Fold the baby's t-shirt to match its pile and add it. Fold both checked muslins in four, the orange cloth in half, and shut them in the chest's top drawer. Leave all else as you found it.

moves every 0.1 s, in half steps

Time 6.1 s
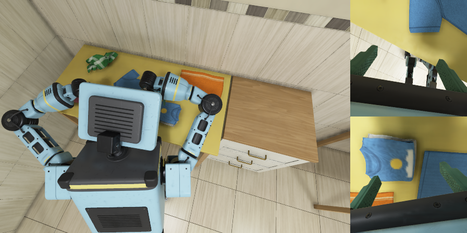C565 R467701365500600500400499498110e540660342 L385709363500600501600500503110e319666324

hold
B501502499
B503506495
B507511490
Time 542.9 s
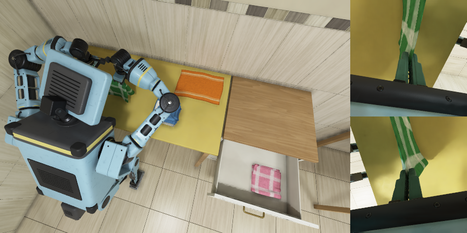C565 R420689394471595508527501596004e492665345 L384689404501600500472500404004e308649398

B472476500
B468473500
B465470500
B462467500
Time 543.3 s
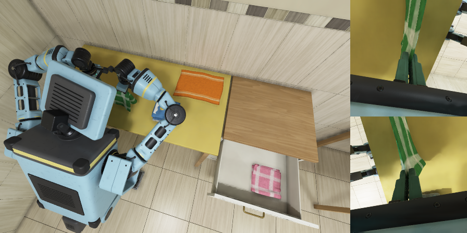C565 R427689377471595508527501596004e500665329 L391688388501600500472500404004e315649381

B460466500
B458464500
B457463500
B456463500
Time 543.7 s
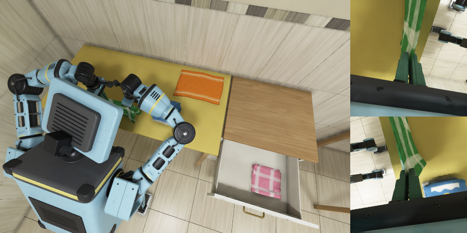C565 R437689355471595508527501596004e509665307 L401688365501600500472500404004e325649359

B456463500
B457463500
B459464500
B460466500
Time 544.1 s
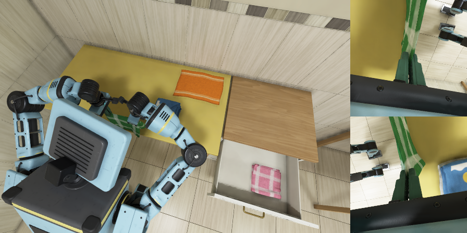C565 R447689332471595508527500596004e520665284 L411688342501600500472501404004e335649337

B462468500
B465470500
B469473500
B473476500
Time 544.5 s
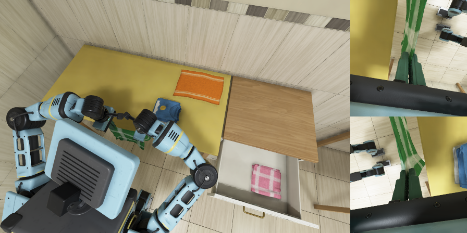C565 R456689313471595508527500596004e528665265 L419688323501600500472501404004e344649318

L497502505499500502500 B476480500
B480484500
B486488500
B491492500
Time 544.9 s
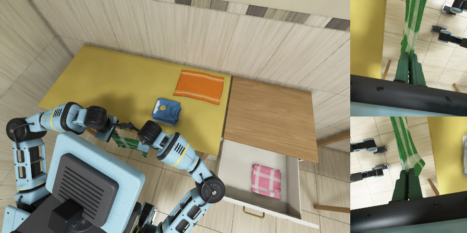C565 R460689302471595508527500596004e532665255 L424688313501600500472500404004e348649307

L497504505
B499499500
B500498500
B500495500
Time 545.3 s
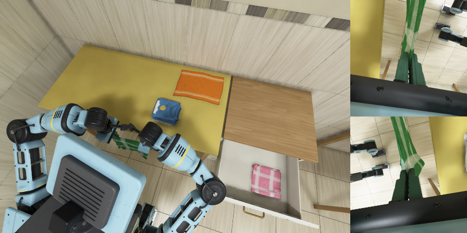C565 R461689302471595508527500596004e533665254 L424689312501600500472500404004e349649306

B500493500
B500490500
B500488500
B500487500
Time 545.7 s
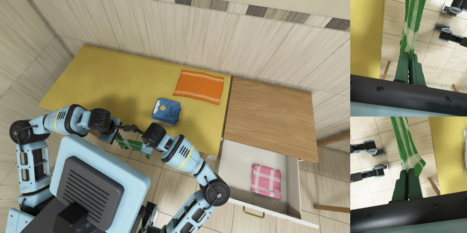C565 R465689301471595508527500596004e537665253 L429688311501600500472500404004e353649305

B500485500
B500483500
B500481500
B500479500
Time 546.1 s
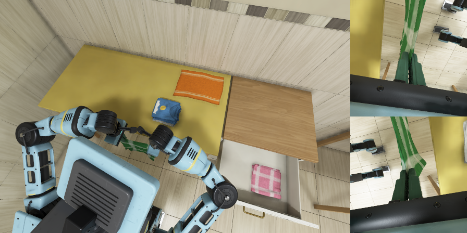C565 R472689298471595508527500596004e544665250 L436688309501600500472500404004e360649303

B500477500
B500475500
B500474500
B500472500
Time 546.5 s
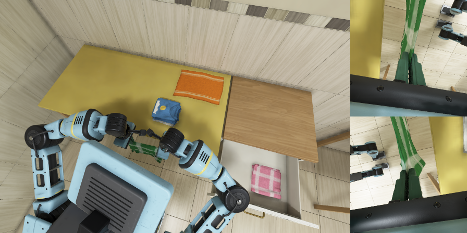C565 R482689295471595508527500596004e554665247 L446688306501600500472500404004e370649300

B500471500
B500469500
B500468500
B500466500
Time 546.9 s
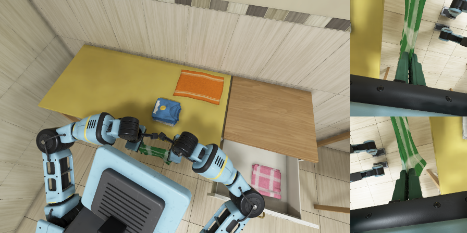C565 R495689292471595508527500596004e567665244 L459688302501600500472500404004e383649296

B501465500
B501464500
B500464500
B500463500
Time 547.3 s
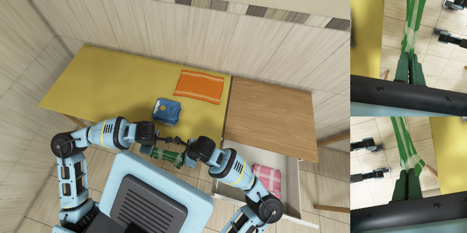C565 R510689287471595508527501596004e582665239 L474689298501600500472500404004e398649292

B500462501
B500461501
B500461500
B500461500
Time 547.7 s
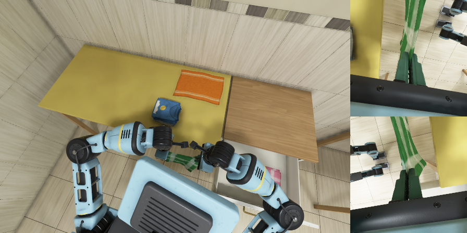C565 R526689282471595508527500596004e599665235 L490688293501600500472500404004e415649287

B500461500
B500460500
B501460500
B501460500
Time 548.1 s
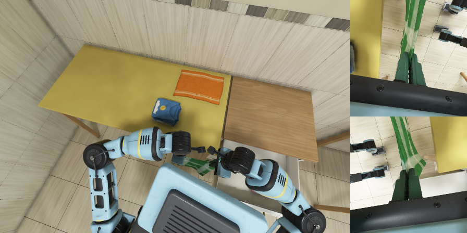C565 R543689278471595508527500596004e616665230 L507688288501600500472500404004e431649282

B500460500
B500460500
B500461500
B500462500
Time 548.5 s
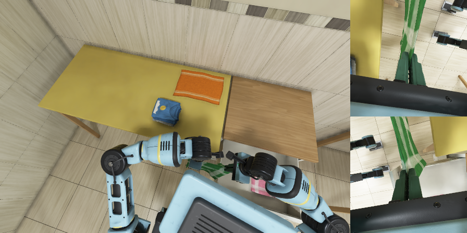C565 R560689273471595508527500596004e633665225 L524688283501600500472500404004e448649277

B500463500
B500463501
B500463501
B500464500
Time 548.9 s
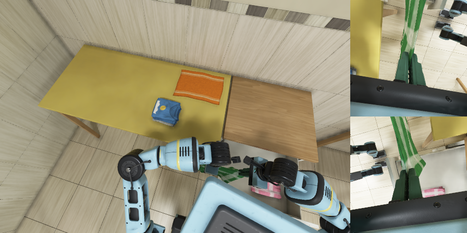C565 R576689268471595508527500596004e648665220 L539688278501600500473500404004e464649272

B500466500
B501467500
B501468500
B500469500
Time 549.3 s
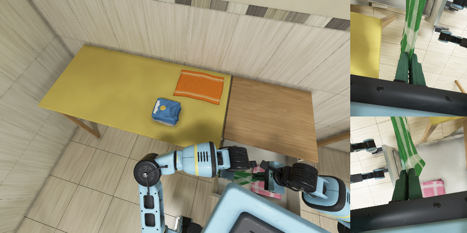C565 R590689264471595508527500596004e663665216 L554688275501600500473500404004e478649268

B500471500
B500473500
B500475500
B500476500
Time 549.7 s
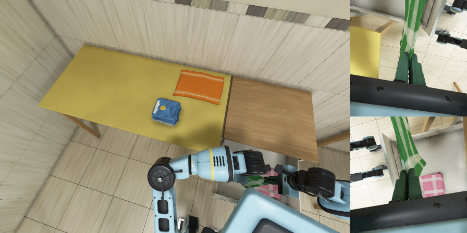C565 R602689261471595508527500596004e674665213 L566688271501600500473500404004e490649265

B500477500
B500479500
B500481500
B500483500
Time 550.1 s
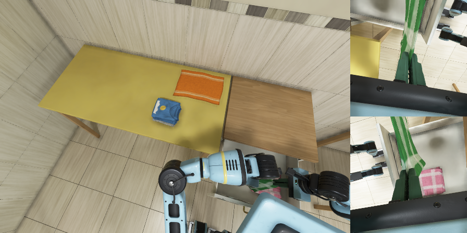C565 R611689258471595508527500596004e683665210 L575688268501600500473500404004e499649262

B500485500
B500487500
B500489500
B500492500
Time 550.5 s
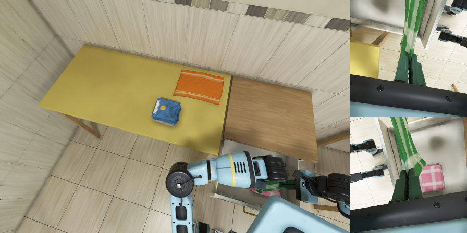C565 R616689256471595508527500596004e689665209 L580688267501600500473500404004e504649260

B500494500
B500496500
B500497500
hold
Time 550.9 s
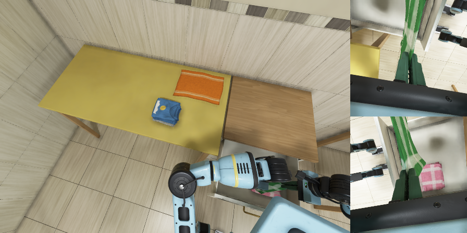C565 R618689256471595508527500596004e691665208 L582688266501600500473500404004e506649260

hold
hold
R500500500500500500500 L500500500500500500500
hold
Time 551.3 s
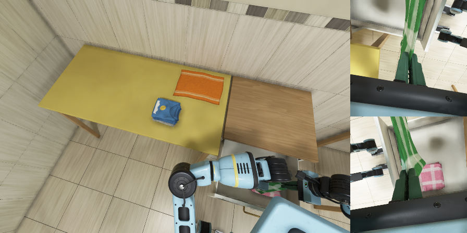C565 R618689256471595508527501596004e691666208 L582688266501600500473500404004e507649260

hold
hold
hold
hold
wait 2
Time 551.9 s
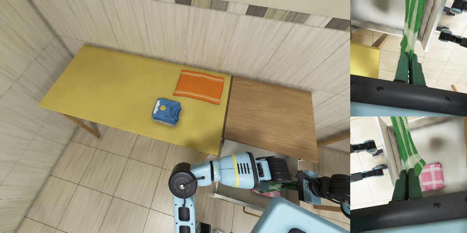C565 R618689256471595508527501596004e691666208 L582688266501600500473500404004e507649260

R501532498494500501500 L498534499494500501500
R502564497490500501500 L500566500491500503500
R506580499487500501500 L502578501488500504500
R506578499489498502500 L501578498488500504500e502536516
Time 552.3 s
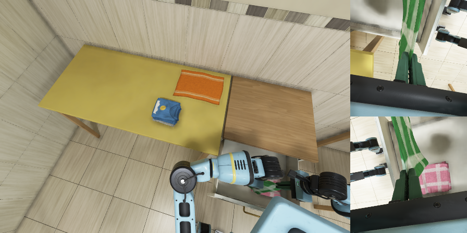C565 R619703255469595501526508596004e692672209 L583702266499600493473493404004e507656263

R503576495489498502500 L498578496488500504500e503534514
R503576495489500502500 L498576496488500504500
R505578496487500501500 L499578497488500504500
R504580498487498501500 L499578497487502506500
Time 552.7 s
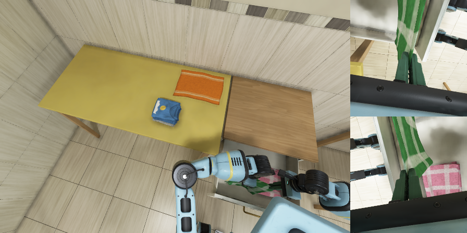C565 R619719255467594492524517596004e694681209 L583718265496599484473484405004e508664266

R502578497487498501500e502536501 L498578496487502506500
R502576494486500503500 L495578497488500504500
R500576493486500503500 L494578494487500506500e511542509
R500578493486498503500 L495578492485500505500e510540507
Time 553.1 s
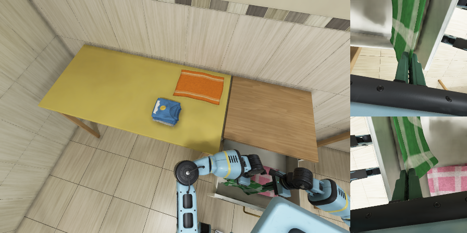C565 R619736253465592482522527594004e693690210 L583735264493596474473473407004e510674268

R501578491486498503500 L497576491485500505500
R500576488485498505500 L495576490485500505500
R500578488483498504500 L493576488484500506500
R499574490486498503500 L494574491485500505500
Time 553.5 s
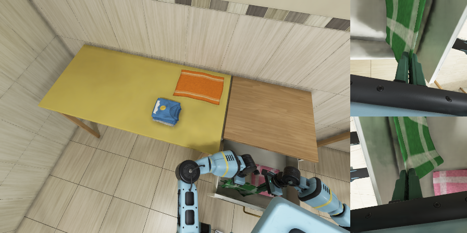C565 R618752251462588471519538590004e692700210 L582751262490592463475462411004e512685270

R504558505 L498560506491502503500
R510542521497500498500 L505542522498502503500e522518500
R512532529 L506532530
R513530532501500498500 L507530533502502504500
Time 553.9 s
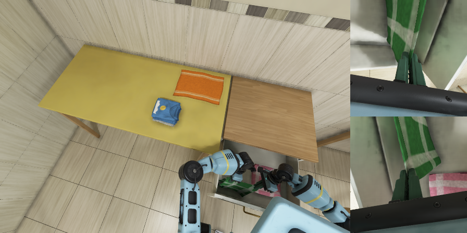C565 R619761256461587469519540590004e688705212 L583760267488591461475460412004e517691270

R512528536504500498500 L508530536506502506500
R514526538507502497500 L508528539508502505500
R515524539508502495500 L508524539510502507500
R513524539508502495500 L508524539510502507500
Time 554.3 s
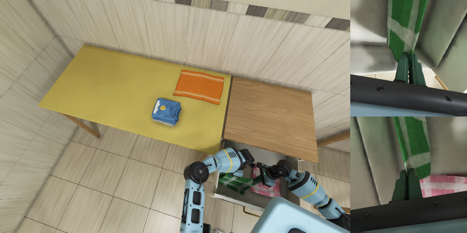C565 R622766264462589473520536591004e685707214 L586765275484593467476464410004e523694269

R514524540512502496500e489498510 L510526540515502507500
R514526540515502495500 L510528540518504505500
R514526540518504495500 L510528540521504504500e529500495
R514528540520504494500 L509530541523504505500e530498494
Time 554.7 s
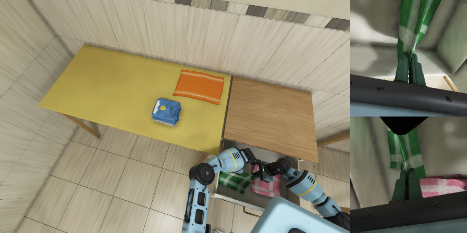C565 R624772272464592484523525594004e683708216 L588771283481596480475475406004e530695268

R514528540520504494500 L510530540524504506500
R513528539520504494500 L509532537523504505500
R512530536519504496500 L508532536521502504500
R513534535518504495500 L509534534522502502500
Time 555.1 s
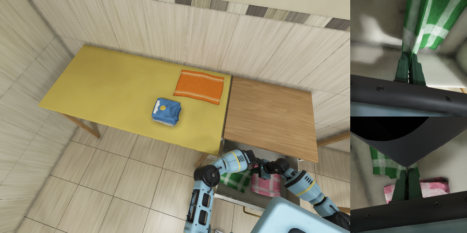C565 R627778281467594499526511596004e682710216 L590778291477597496474490404004e536696266

R513536532518504495500 L509536534522504502500
R512534534519504496500 L508536532519504503500
R512534534519502496500 L508536532519502503500
R511534531518502495500 L507536533519502503500
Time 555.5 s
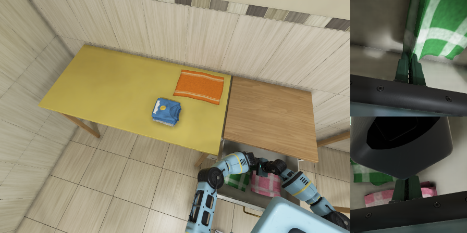C565 R629786288469594512527497596004e681713215 L593785298475596510472503404004e541700264

R511534531515504495500 L507536533518502502500
R511534531514504497500 L507536533514502500500
R513534532514504497500 L508536532514502500500
R512532534514502497500 L506536530514502500500
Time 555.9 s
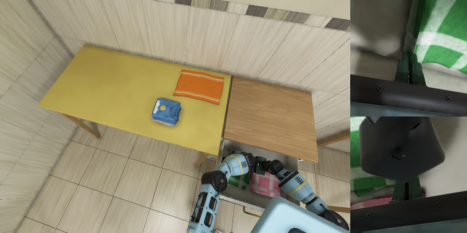C565 R631793294471593522529487595004e678717216 L594792305476595520471513405004e546706261

R511532531514502497500 L506536530514504500500
R509530530512502496500 L506532530514504500500
R507520519508502498500 L503520521
L500508507504500500500
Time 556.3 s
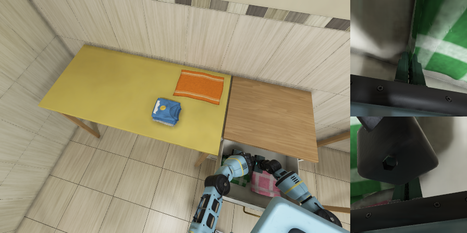C565 R632798299472592529530480593004e674721216 L596797310476593527470520407004e551712257

R503500502501502498500
hold
hold
R505498508504500498514 L499502509504502500514
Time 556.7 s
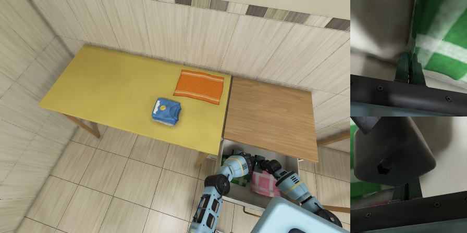C565 R632798299473592529530479593005e674721216 L596797310477593528470521407004e551712257

R506494513508502498528 L502498516508502498528e503492502
R506492516511502498500 L504496517511502498500
R505490515512502496520 L506492513512502496526
R505490515512502496500 L504492512512502496500
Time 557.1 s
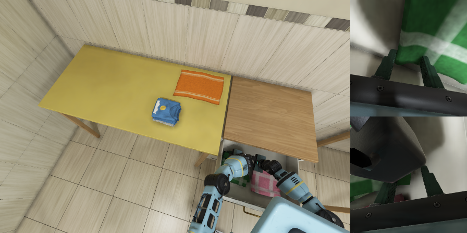C565 R634796303476590537531471591046e675720216 L597796313479591536469529409046e550710258

R504490512514502497500 L504490512512502496500
R502490504 L504490505508502498500
R499486494 L499486494
R495464475 L492462476
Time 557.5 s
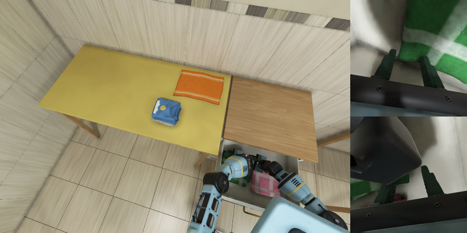C565 R634793302477588541531466589046e678719215 L597793313480589541469534411046e549707260

R492440457 L487436458498500496500
R496428447494500498500 L486424448493500496500e454422530
R496428443487500499503e540450486 L487426446487500499503e460428522
R499428442482500498500 L489428447482498498500e460440514
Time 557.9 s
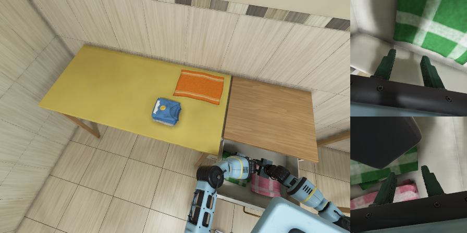C565 R633778291478591537531471591049e688710211 L594777302483592535469529409049e539692266

R502428442481498497503 L489426447481498497503e459446512
R502424446481498497500 L489422447481498497500e461448508
R500422448481498497500 L489422450481500497500e461452505
R498422451479498496500 L491422456480500494500e462456504
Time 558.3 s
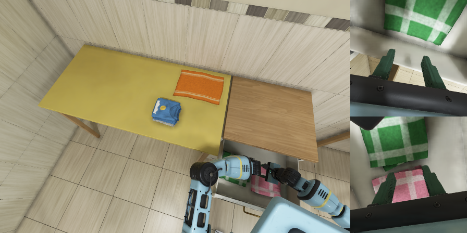C565 R633761279480595524529483594050e694700208 L592760291486596523471518406050e530680268

R497420457480498494500 L488418459480500494500
R495416461480498494500 L487414461480500494500
R495416461480500494500 L487416465480498494500
R495412463483500494500 L487414468481498492500e460462496
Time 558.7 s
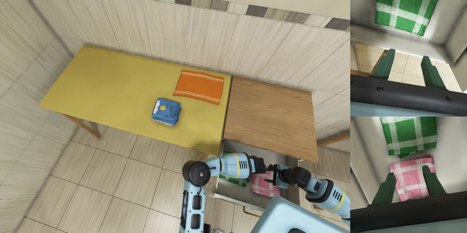C565 R633743270485598510528494596050e694690209 L589742283491599509472506404050e521672268

R496412466483498494500 L486414470484500492500e464460493
R495412471487498494500 L486414474488500492500e463460490
R496412473493500493500 L485414479493500493500
R498412477497500491500 L485412483495500492500
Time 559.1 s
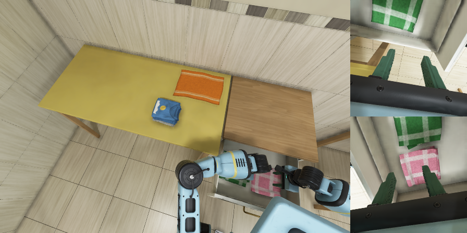C565 R632724264490599503528500596050e693679210 L586723277497600501472500404050e512663266

R499416480498500492500 L483418486497500493500
R499450487 L488450492498500496500
R499484497498500499500
L502500501
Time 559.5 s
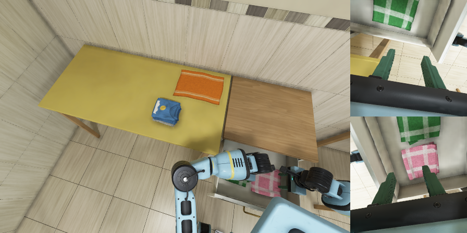C565 R632714262493600502528499596050e692673209 L584714275500600500472500404050e508659264

hold
hold
B500502500
R500502500 B501504500
